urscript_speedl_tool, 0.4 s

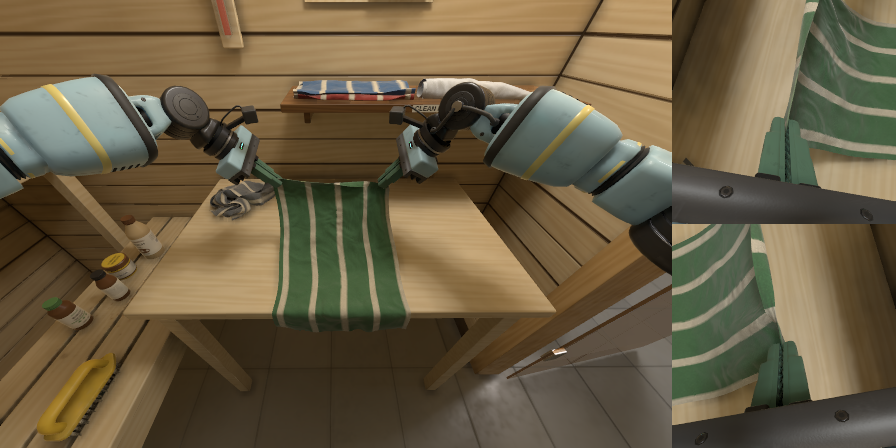R 114 279 462, -50 83 25, 0 -29 96, 2. L -142 278 463, 60 77 22, 0 28 -96, 2. Base. Head 0 42. Camera 1263, 0 67 74, 100 0 0

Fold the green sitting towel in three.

speedl(in_tool([-0.063, -0.027, 0.062, -0.16, 0.04, -0.09]), a=5) # right
rq_move(253) # right
speedl(in_tool([-0.030, 0.025, 0.072, 0.12, 0.00, 0.08]), a=5) # left
rq_move(255) # left
set_base([0.000, 0.000, 0.000])
set_head([0.00, 0.00])
